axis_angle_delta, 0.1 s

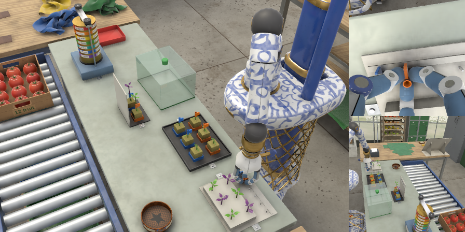R 336 318 23, 0 0 -100, 62 79 0, 6, tips 0 -11 147, 9 6 148, -10 6 148. Base. Camera 909 907 1105, -32 -64 -70, -90 44 0

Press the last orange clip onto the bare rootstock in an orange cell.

position: 0.0 0.0 0.0; gripper: 0.0; thumb: 0.0 0.4 -0.4; index: -0.7 -0.5 -0.6; middle: 0.7 -0.4 -0.5
base: 0.0 0.0 0.0
